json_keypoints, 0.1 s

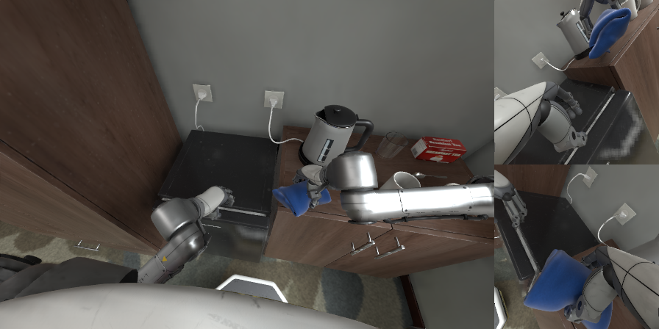R 448 -122 876, -15 -8 -99, 87 47 -17, 52, tips 12 11 133, 25 79 135, 7 78 136, -11 80 132. L 389 139 804, 15 -7 -99, -89 42 -17, 36, tips 14 -25 134, 25 -77 135, 6 -77 136, -11 -77 131. Base. Head 10 52. Camera 130 9 1415, 60 11 -79, 17 -99 0
{"right": {"points": [465.9, -112.5, 993.9, 416.5, -138.8, 881.8, 478.6, -105.1, 869.5], "thumb": [12.1, 10.7, 133.2], "index": [24.9, 79.2, 135.3], "middle": [7.0, 77.8, 136.0], "ring": [-11.5, 79.9, 131.6]}, "left": {"points": [371.0, 147.7, 921.9, 364.3, 150.7, 798.9, 414.3, 127.2, 808.4], "thumb": [14.3, -24.6, 134.0], "index": [25.0, -76.6, 135.5], "middle": [6.3, -77.2, 135.6], "ring": [-11.4, -77.2, 131.1]}, "base": [0.0, 0.0, 0.000], "head": [0.170, 0.907]}

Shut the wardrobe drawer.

{"right": {"points": [464.4, -110.6, 995.5, 421.7, -133.7, 882.1, 470.9, -107.1, 872.4], "thumb": [13.1, 32.4, 131.2], "index": [23.9, 67.0, 132.5], "middle": [6.6, 67.9, 132.9], "ring": [-11.7, 75.9, 130.7]}, "left": {"points": [369.2, 148.7, 922.4, 362.6, 151.4, 799.4, 412.9, 127.9, 809.0], "thumb": [14.5, -24.6, 134.0], "ring": [-11.4, -77.2, 131.8]}, "base": [-9.3, 17.1, 0.000]}
